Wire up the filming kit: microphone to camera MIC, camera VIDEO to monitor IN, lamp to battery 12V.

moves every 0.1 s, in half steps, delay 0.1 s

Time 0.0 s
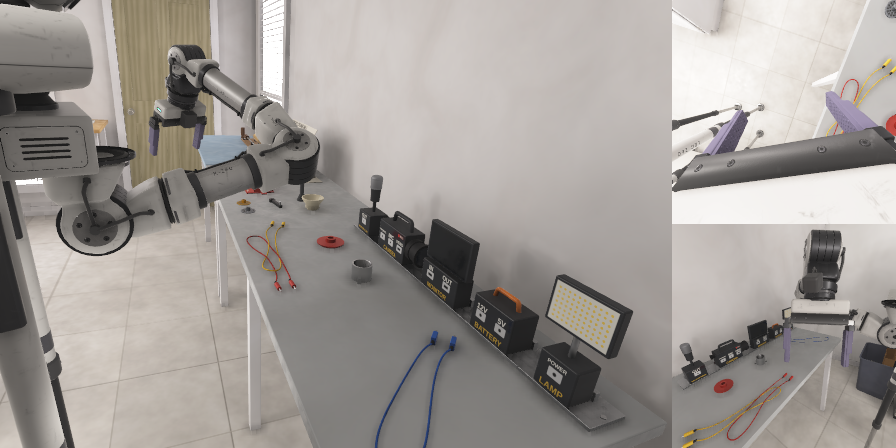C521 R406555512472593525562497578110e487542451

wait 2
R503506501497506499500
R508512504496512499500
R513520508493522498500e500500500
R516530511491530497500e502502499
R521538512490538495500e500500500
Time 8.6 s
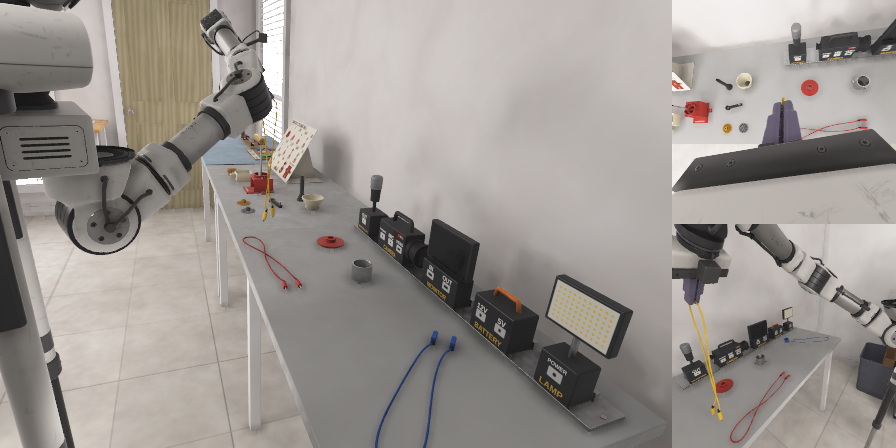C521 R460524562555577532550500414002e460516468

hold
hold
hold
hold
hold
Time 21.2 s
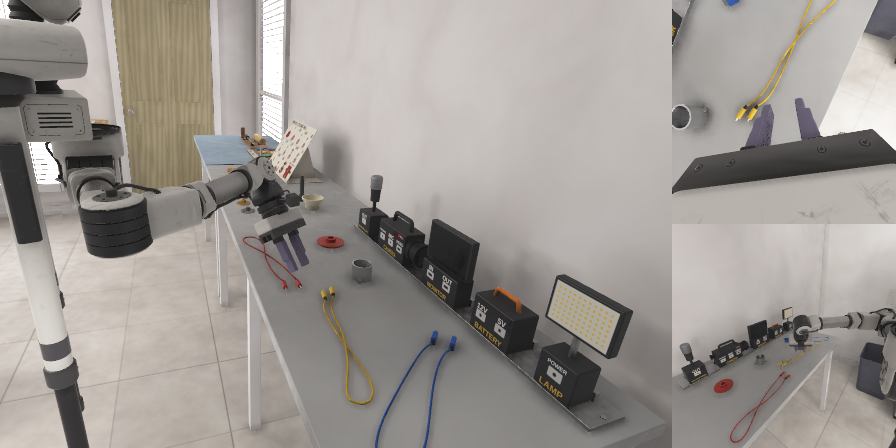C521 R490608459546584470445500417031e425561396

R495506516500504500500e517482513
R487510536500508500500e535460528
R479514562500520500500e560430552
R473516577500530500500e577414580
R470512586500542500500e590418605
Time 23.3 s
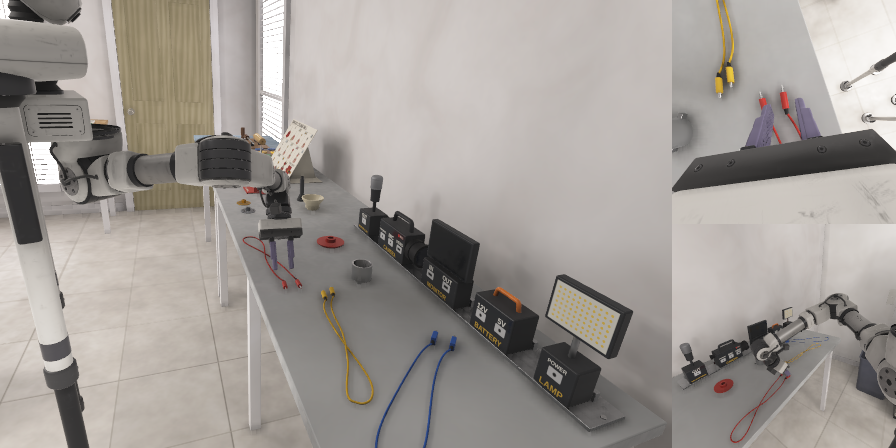C521 R478627489514584447403500474031e456545437

R506546481
R504534486
R501518491
hold
hold
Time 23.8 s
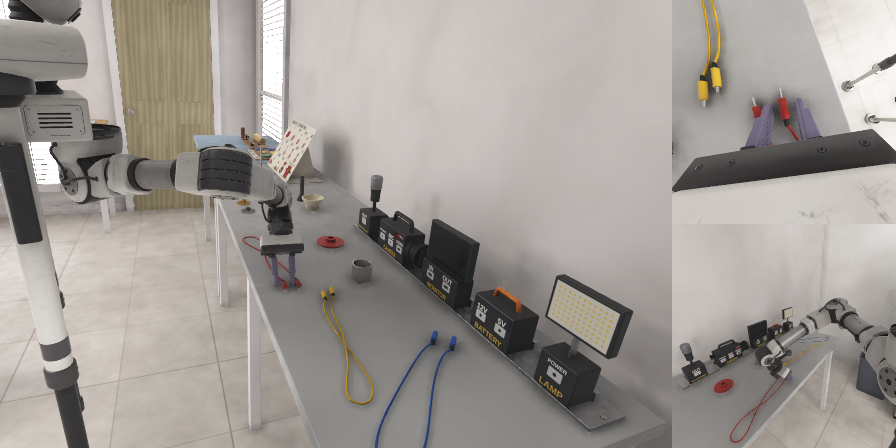C521 R479635486513584447403500475031e456549436

R500502500500500500469
hold
hold
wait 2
R504502499502500499500
R502490499502498499500
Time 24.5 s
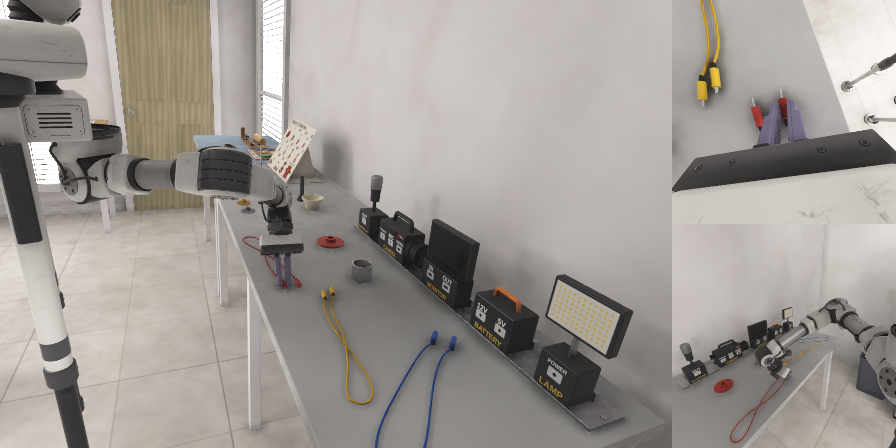C521 R479635486513584447403500476010e456549436

R503472501500494500500
R504442511500486500500
R508416525500476500500
R518410549500464500500
R529426579498452501500
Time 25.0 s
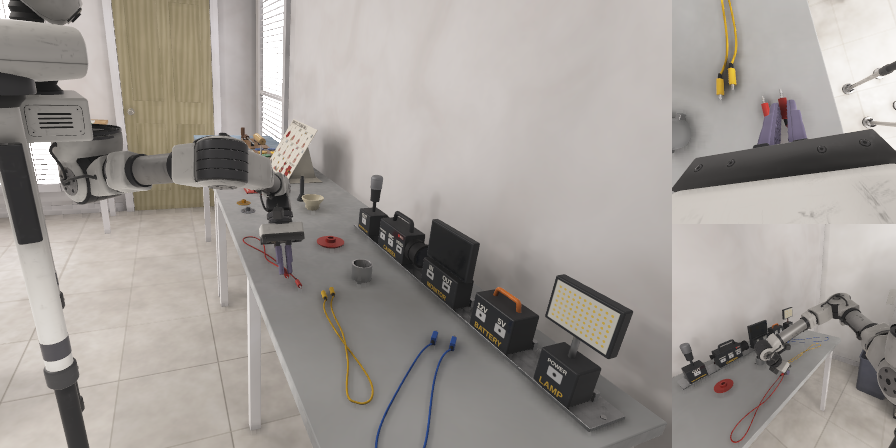C521 R480622489520584450407500464010e454539436

R537454606497442499500
R544478620499440498500
R546494626500440500500
R547498628500440500500
R546500630499440498500
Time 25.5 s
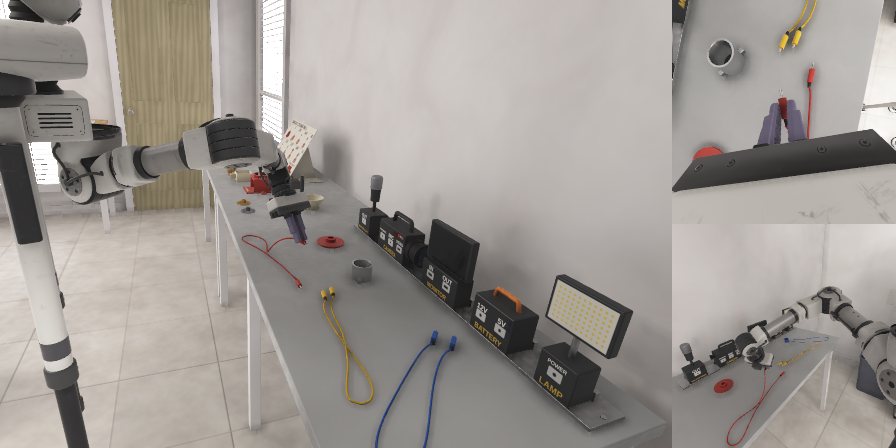C521 R489613513540584462431499427010e458537450

R546500630501440497500
R544502631502438499500
R543502629500438500500
R541500630500440500500
R542500631501440497500
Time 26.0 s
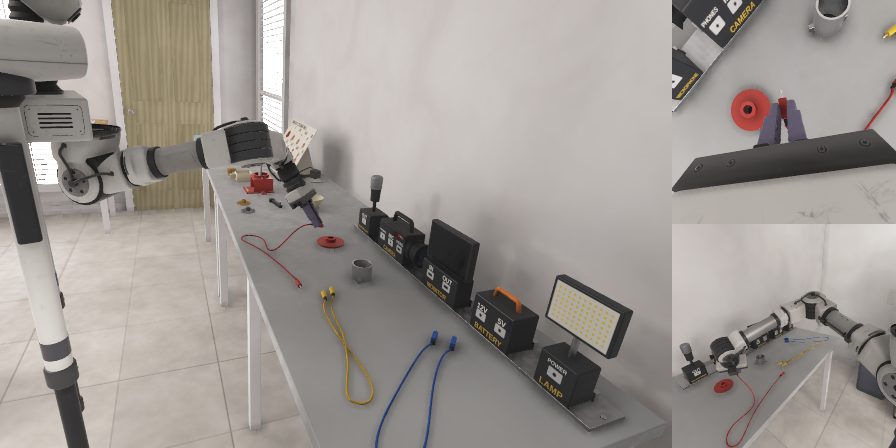C521 R501613549554583490483499401010e462541471

R543506627502440499500
R546516618502442499500
R548534594502450499500
R550552561501462497500
R549552532500476500500
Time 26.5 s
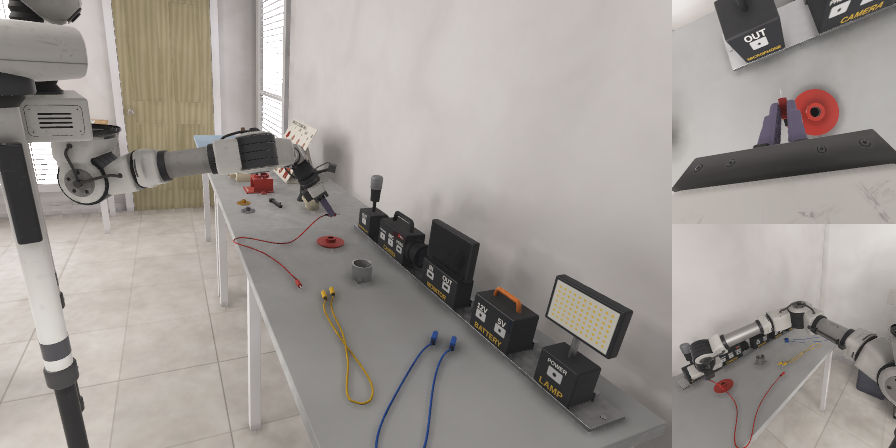C521 R512618578553583517530500405010e463551483

R544534517500488500500
R531516511
hold
R504502501
hold
